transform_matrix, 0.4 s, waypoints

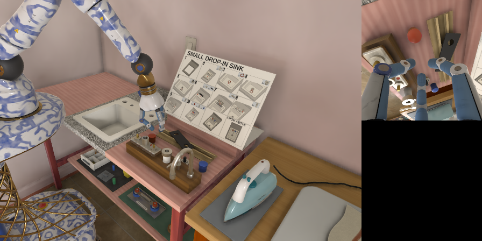R 406 -369 824, 16 -16 -97, 66 -71 23, 28, tips 0 -22 146, 19 11 146, -19 11 146. Base. Camera -181 -942 1340, 68 53 -51, 65 -76 6
matrix: 0.732 0.663 0.155 0.406 0.681 -0.714 -0.163 -0.369 0.003 0.226 -0.974 0.824; gripper: 0.028; thumb: 0.000 -0.022 0.146; index: 0.019 0.011 0.146; middle: -0.019 0.011 0.146
base: 0.000 0.000 0.000

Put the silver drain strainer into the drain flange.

matrix: 0.875 0.483 -0.006 0.401 0.483 -0.875 0.000 -0.514 -0.005 -0.003 -1.000 0.800; thumb: 0.000 -0.022 0.147
